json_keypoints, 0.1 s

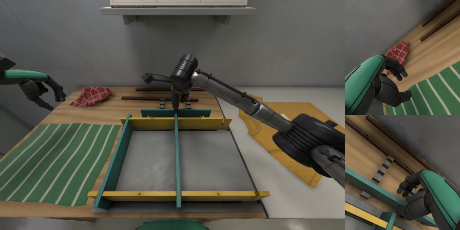R 569 -13 867, -8 1 -100, 100 -1 -8, 21, tips 15 29 125, 24 65 126, 6 65 125, -10 40 66, -21 39 60. L 501 405 950, 0 0 -100, -100 1 0, 30, tips 15 -24 125, 24 -69 125, 6 -69 126, -10 -40 66, -21 -39 59. Base. Head 0 31. Camera 193 0 1199, 70 0 -71, 0 -100 0
{"right": {"points": [578.3, -14.6, 986.4, 548.5, -13.1, 868.4, 589.5, -13.4, 865.2], "thumb": [14.9, 28.7, 124.5], "index": [23.8, 64.8, 125.6], "middle": [6.4, 64.7, 125.1], "ring": [-9.9, 40.0, 65.7], "little": [-21.2, 38.8, 60.0]}, "left": {"points": [501.4, 405.3, 1070.4, 476.0, 405.1, 950.5, 525.7, 404.6, 950.3], "thumb": [14.7, -24.4, 124.8], "index": [23.7, -69.1, 125.0], "middle": [5.9, -69.2, 125.6], "ring": [-9.7, -40.0, 65.9], "little": [-21.3, -39.4, 59.4]}, "base": [0.0, 0.0, 0.000], "head": [0.001, 0.549]}

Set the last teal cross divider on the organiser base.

{"right": {"points": [577.5, -14.6, 975.3, 548.6, -13.1, 857.2, 587.9, -13.5, 854.1], "thumb": [14.9, 30.2, 124.6], "index": [23.8, 62.7, 125.6], "middle": [6.4, 63.6, 125.1], "ring": [-9.9, 39.9, 65.3], "little": [-20.9, 38.7, 60.0]}, "left": {"points": [501.4, 405.4, 1070.4, 476.1, 405.2, 950.5, 525.7, 404.8, 950.3], "thumb": [14.7, -23.7, 124.8], "ring": [-9.8, -39.9, 65.8], "little": [-21.1, -39.5, 59.4]}, "base": [-0.1, 0.0, 0.000], "head": [0.000, 0.547]}
